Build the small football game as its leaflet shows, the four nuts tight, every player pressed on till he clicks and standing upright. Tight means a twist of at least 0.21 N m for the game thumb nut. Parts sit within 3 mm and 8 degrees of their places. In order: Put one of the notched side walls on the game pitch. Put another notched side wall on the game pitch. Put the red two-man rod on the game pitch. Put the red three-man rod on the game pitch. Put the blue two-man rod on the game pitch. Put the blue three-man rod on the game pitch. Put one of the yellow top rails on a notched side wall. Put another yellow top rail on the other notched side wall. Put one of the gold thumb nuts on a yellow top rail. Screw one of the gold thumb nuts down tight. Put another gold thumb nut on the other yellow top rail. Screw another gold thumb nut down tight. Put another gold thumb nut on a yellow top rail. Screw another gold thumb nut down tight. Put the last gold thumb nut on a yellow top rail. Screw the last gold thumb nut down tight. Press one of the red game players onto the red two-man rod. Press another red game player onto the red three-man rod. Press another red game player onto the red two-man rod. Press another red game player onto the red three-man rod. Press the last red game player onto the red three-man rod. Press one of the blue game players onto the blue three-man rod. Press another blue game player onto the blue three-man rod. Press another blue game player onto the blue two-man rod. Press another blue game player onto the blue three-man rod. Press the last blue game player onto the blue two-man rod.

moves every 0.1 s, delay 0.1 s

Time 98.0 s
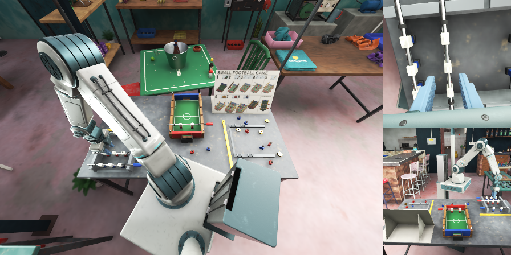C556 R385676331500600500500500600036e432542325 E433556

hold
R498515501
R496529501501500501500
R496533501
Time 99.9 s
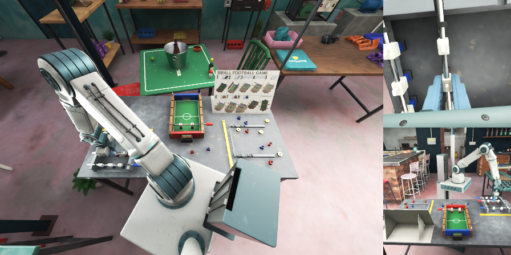C556 R384689332499600501500499600014e423551327 E433556

R506463505
R517456514
R530457524
R542465533
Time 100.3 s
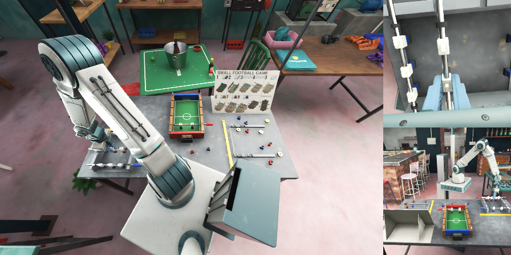C556 R387676334499600501500499600014e433542326 E433556

R548476538e550483511
R551487541
R552495542500499500500
R551499541
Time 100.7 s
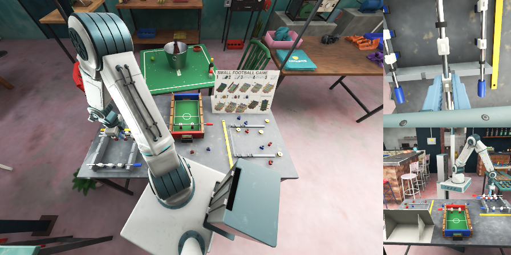C556 R405665349499600501500499600014e453534330 E433556

R551500541
R551500541500500499500
R551500541
R551500541
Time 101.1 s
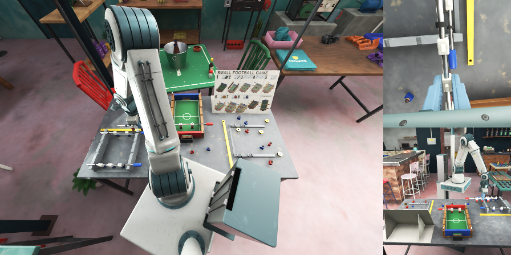C556 R426664366499600501499499600014e467534335 E433556

R551499542
R551499542500499500500
R551500542
R551500541e535512512
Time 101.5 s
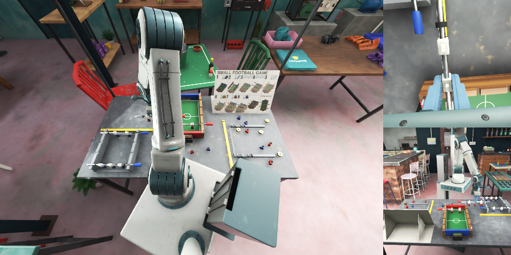C556 R447664383499600500498500600014e481536340 E433556

R551500541e534514512
R551499542e532516511
R551500542e529518511
R549505540e527521513
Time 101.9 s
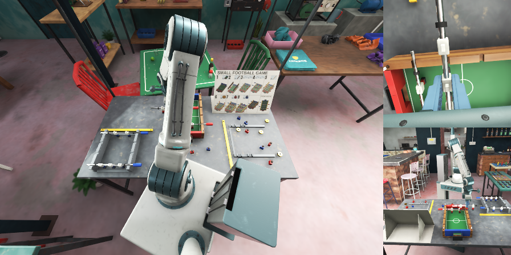C556 R468665400499600500497500600014e495542345 E433556

R545511537501499499500e524524515
R534515528
R522514518
R510508508
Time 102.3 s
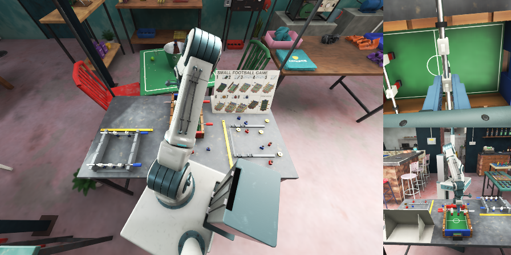C556 R486668415500600500497500600014e505551350 E433556

hold
hold
hold
hold
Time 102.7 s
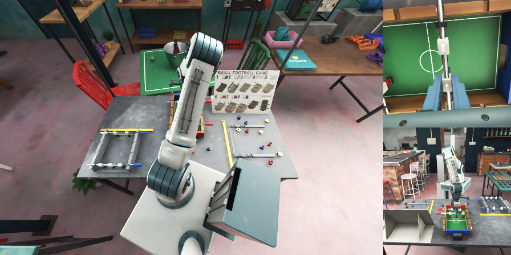C556 R488671417500600501497499600014e506554352 E433556

R499514500
R499528499
R499534499
R500527500500501500500
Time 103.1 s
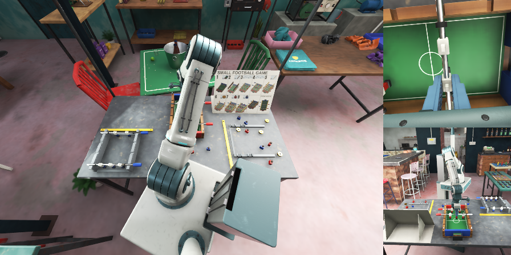C556 R488676417500600501497499600014e506557355 E433556

R500518500
R501512500500500500518
R500505500
R500502499
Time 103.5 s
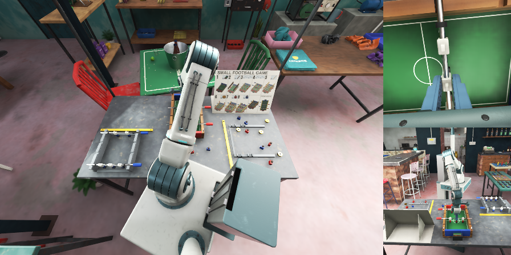C556 R488685417500600501497499600030e506562358 E433556

hold
hold
hold
R500494500
R499486500
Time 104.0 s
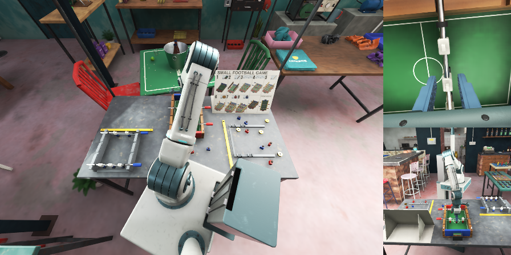C556 R488685417500600501497499600032e506562358 E433556

R497474499
R493467496
R481468489
R467475482500501500500
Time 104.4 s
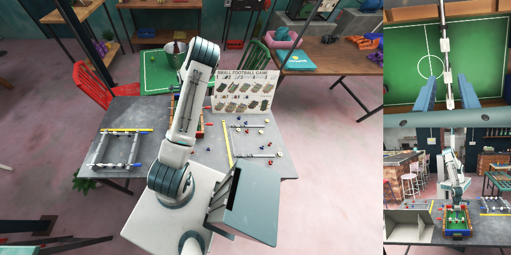C556 R487676416500600501497499600032e505556354 E433556

R453485476
R446494471500501500504
R443499469
R442500469
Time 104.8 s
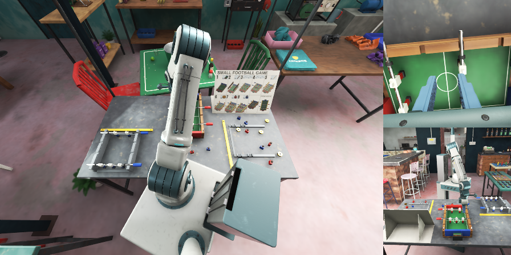C556 R470669407500600501498499600033e495547350 E433556

R442500470e468492496
R443500469499501500500
R443500470
R442500470
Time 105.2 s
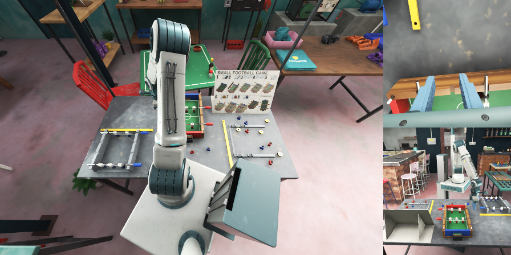C556 R447669395500600501499499600036e482544348 E433556

R442500469
R443500469500501500500
R443500470
R443501471
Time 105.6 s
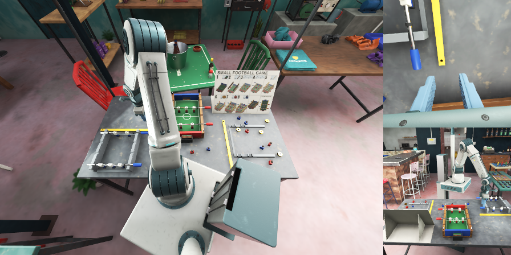C556 R423669382500600501500499600036e466542345 E433556

R445507471
R449513473
R461516479500501501500
R475515487
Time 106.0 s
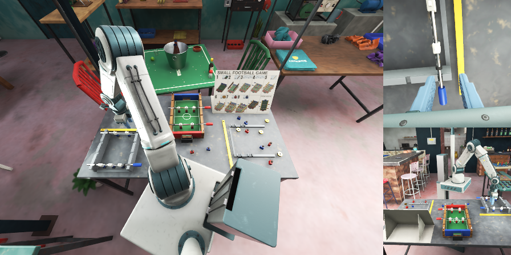C556 R401672370500600501500499600036e450545342 E433556

R489509494
hold
hold
hold
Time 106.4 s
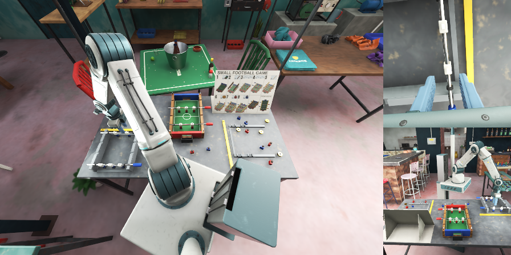C556 R394676367499600501501499600036e444548342 E433556

hold
R499515501500499500500
R498528502
R498533501
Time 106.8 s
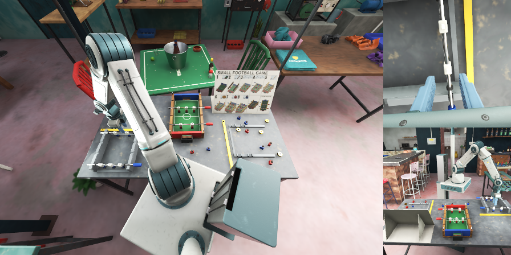C556 R394678367499600501501499600036e443549343 E433556

R499525501
R501516500
R501510500
hold
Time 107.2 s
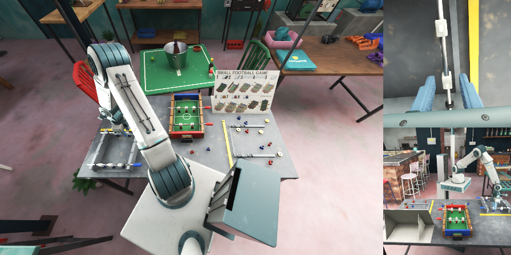C556 R394689367499600501500499600036e438556346 E433556

hold
hold
R500500500500500500471
hold
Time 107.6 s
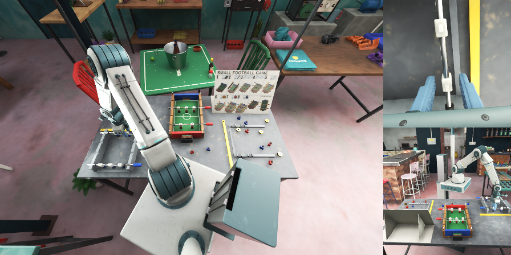C556 R394690367499600501500499600036e438557346 E433556

hold
hold
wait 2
R500494500
R501486500
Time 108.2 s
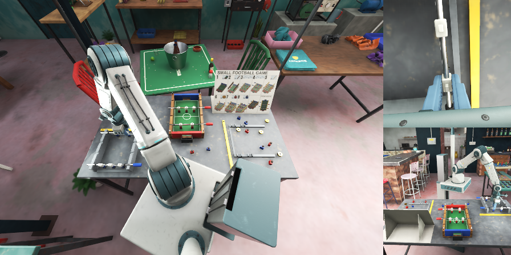C556 R393690367499600501500499600014e438557346 E433556

R502472502500502500500e516483496
R506461505500506500500
R516455513500517500500
R528456521499529500500
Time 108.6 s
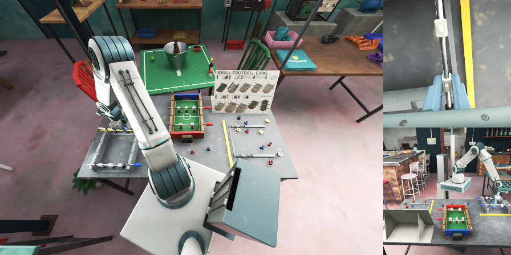C556 R395678368499600501506499600014e443551344 E433556

R538465529499540500500
R544476535499545499500
R545489536500548499500
R545496536500548499500
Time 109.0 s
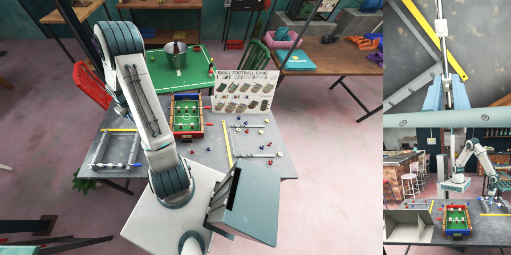C556 R411665381500600500559500581014e454541340 E433556

R546499536500548500500
R546499537500548500500
R546500537500548500500
R545500536500548500500
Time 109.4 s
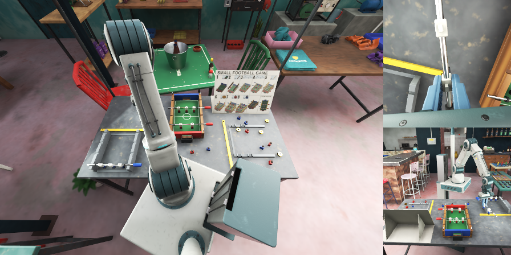C556 R429664396500600500597500526014e459541342 E433556

R546500536501548500500e511509512
R546499537501548499500e511511513
R546500536500548500500e509513515
R546500536500549500500e507515516
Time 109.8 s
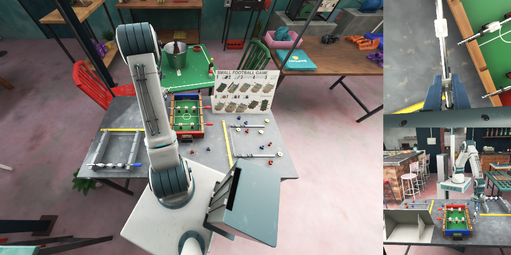C556 R448664411500600500591500459014e463545347 E433556

R546500536500549500500e507517517
R546500537501548500500e508520518
R544505536501546500500e508524519
R541510532501543499500e508528522
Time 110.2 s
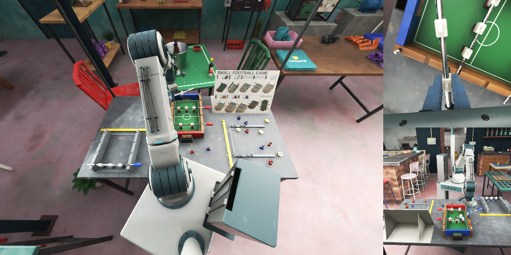C556 R467665425499600500544501410014e466552353 E433556

R532514525500533499500e506525518
R521514516501521500500
R510509507501510500500
R503503502
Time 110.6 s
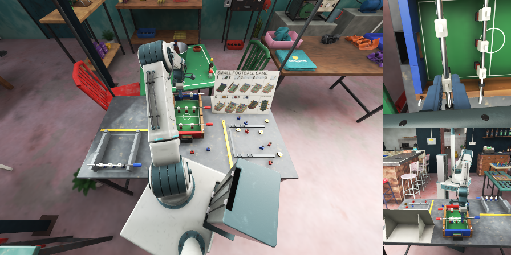C556 R478671434500600501504501400014e469562361 E433556

hold
R499500500500500500500
hold
R500507499
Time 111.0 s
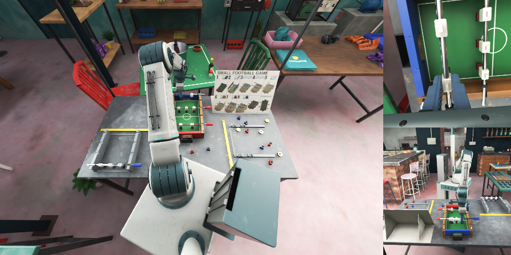C556 R478671435500600501503501400014e469563361 E433556

R499521499
R498531499
R498530499
R500522500500499499500
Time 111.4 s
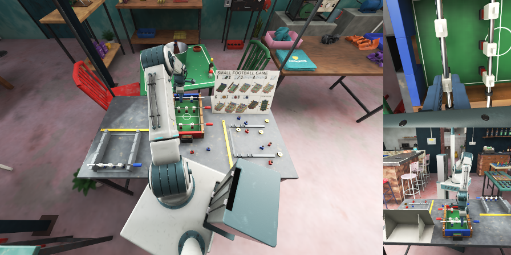C556 R478680434500600501503501400014e469567363 E433556

R500515499
R500508500500500500518
hold
R501500500
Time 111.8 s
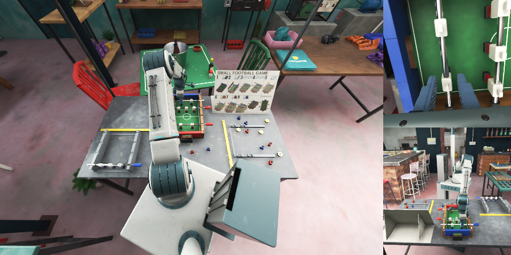C556 R478685434500600501503501400032e468571366 E433556

hold
hold
hold
R500494500
R499486499
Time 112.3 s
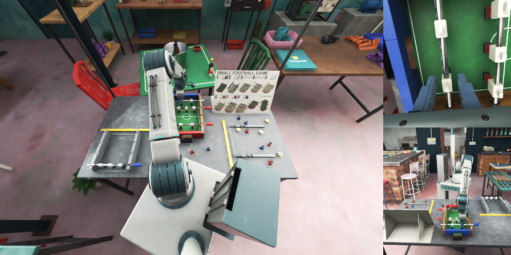C556 R478685434500600501503501400032e468572366 E433556

R498473497500498500500
R494466492500494500500
R485467481500485500500
R474476467500476500500
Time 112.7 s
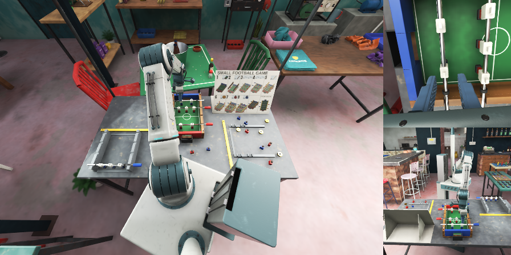C556 R476674432500600501509501400032e468565362 E433556

R465486456499468500500
R461494449499463500504
R459499447500461500500
R458500446500460500500
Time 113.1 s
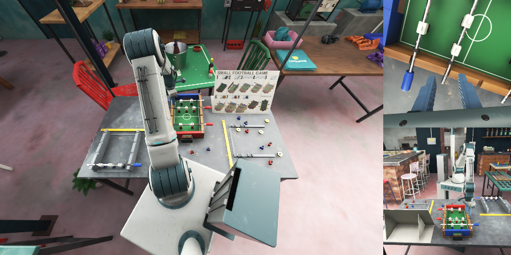C556 R462670414500600501552501415036e464551352 E433556

R458500446500460500500e494478476
R459500446499460500500e494481478
R460500447499461500500e492484479
R459499447499461500500e488486479
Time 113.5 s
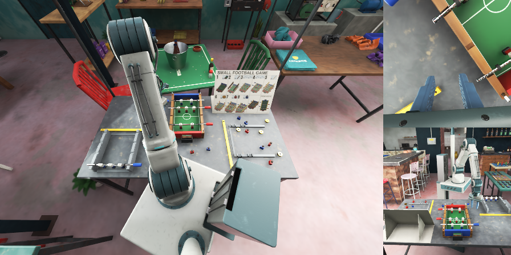C556 R446669393500600501590501456036e461541342 E433556

R458500447500461500500e487488480
R459500447500460500500
R459500447499460500500
R459500447499461500500
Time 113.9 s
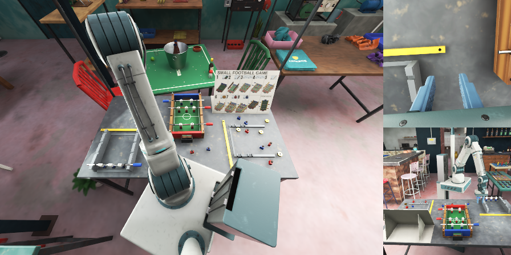C556 R429669371500600501599500511036e456535334 E433556

R459500447500461500500
R459500447500461500500
R459500447500460500500
R459500448499460500500
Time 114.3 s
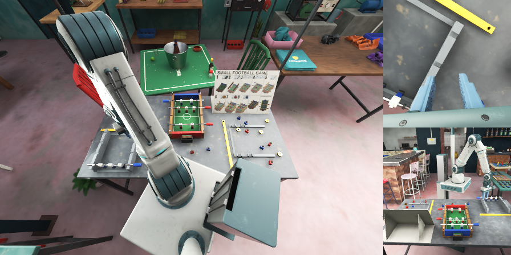C556 R412669349500600501579500561036e448533326 E433556

R459500448499461500500
R459501448500461500500
R460507449500462500500
R464513453500465500500e472513493
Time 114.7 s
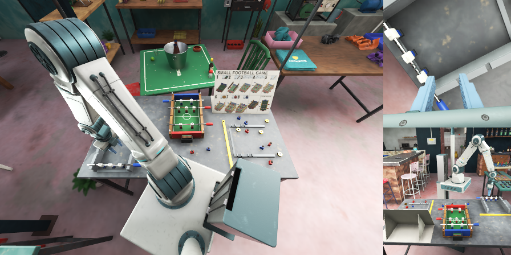C556 R395670328500600501534499594036e439534318 E433556

R472516465499473500500e475515497
R482515477499482501500e480513497
R492509488500492501500e489507498
Re496502500
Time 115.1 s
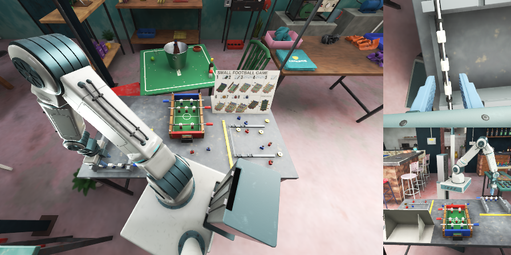C556 R385676314499600500500500600036e429539316 E433556

R500500500500500500500
hold
hold
R498515501
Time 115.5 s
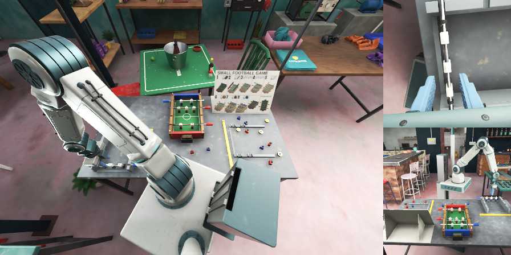C556 R385676314499600500500500600036e427540316 E433556

R496528502
R496533501
R498525501
R501516500
